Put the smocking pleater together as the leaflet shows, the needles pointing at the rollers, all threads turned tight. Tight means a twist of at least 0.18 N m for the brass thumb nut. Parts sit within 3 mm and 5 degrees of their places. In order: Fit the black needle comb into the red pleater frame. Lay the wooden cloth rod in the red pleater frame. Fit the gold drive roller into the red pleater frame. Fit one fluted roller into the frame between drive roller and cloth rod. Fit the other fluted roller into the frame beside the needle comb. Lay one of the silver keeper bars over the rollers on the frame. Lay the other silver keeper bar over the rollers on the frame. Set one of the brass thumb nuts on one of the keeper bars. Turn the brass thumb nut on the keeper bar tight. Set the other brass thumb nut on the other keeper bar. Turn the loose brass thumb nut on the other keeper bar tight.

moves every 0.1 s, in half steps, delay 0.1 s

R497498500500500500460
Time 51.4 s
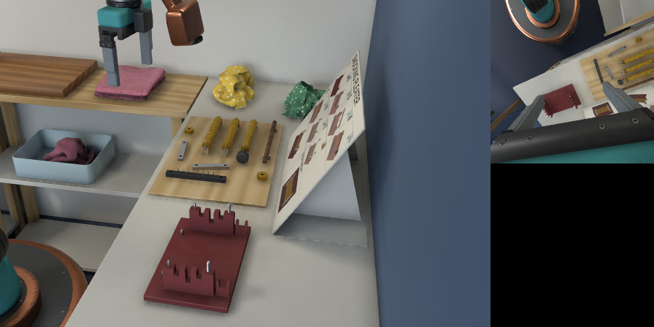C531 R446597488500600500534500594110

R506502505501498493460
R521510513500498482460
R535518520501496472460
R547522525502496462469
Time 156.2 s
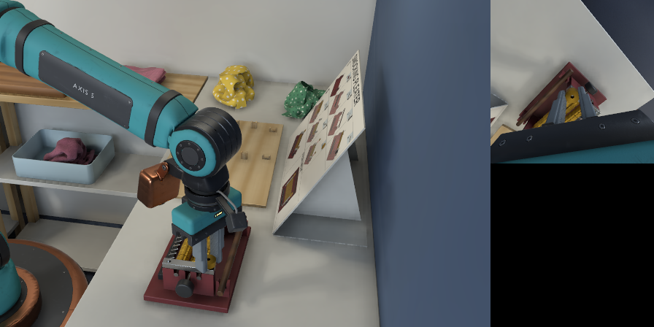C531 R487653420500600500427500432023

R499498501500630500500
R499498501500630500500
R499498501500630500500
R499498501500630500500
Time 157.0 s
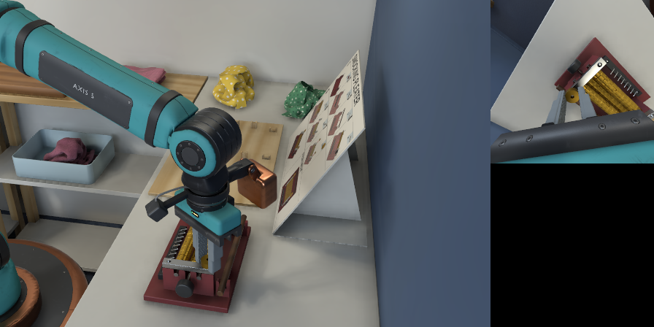C531 R486654420500600500438500579023

R501498501499630499500
R501498501499630499500
R500498500499630499500
R501498499499632499500
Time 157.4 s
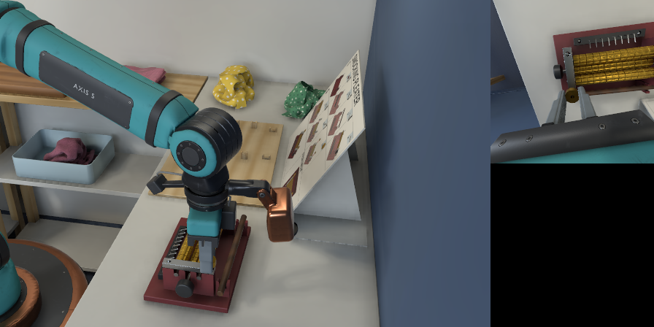C531 R486654420500600501527500596023

R501498499499632499500
R501498499499632499500
R501498499499630499500
R501498499497630500500
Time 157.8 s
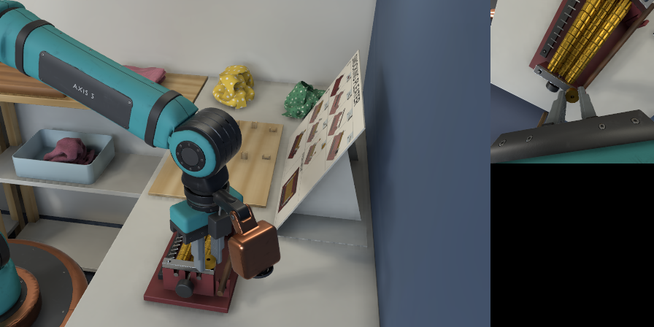C531 R486654420500600501585500553023

R501498499497630500500
R500498497497632500500
R500498497499632501500
R499498499500632500500
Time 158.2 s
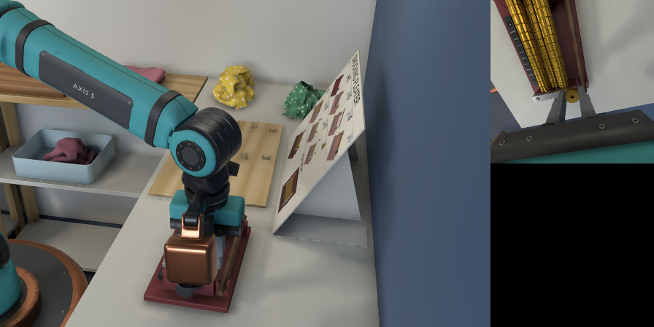C531 R486654420500600500596500473023

R499498499499630501500
R499498499499630501500
R499498499500630500500
R499498499500632500500
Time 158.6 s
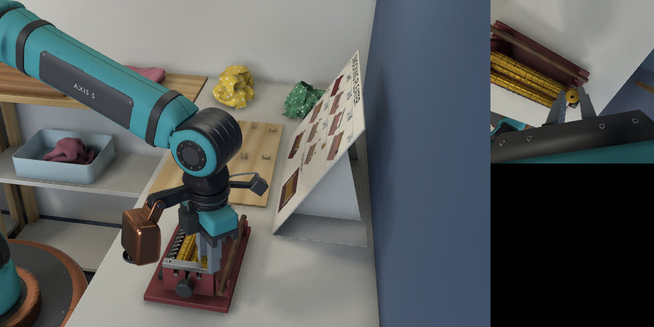C531 R487654420500600500535500406023

R499498499500624500500
R497498500500586500500
hold
hold
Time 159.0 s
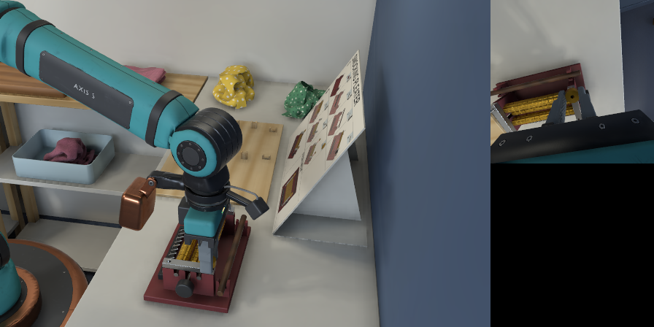C531 R487654420500600500478500402023

hold
hold
R497498500500500500510
hold
hold
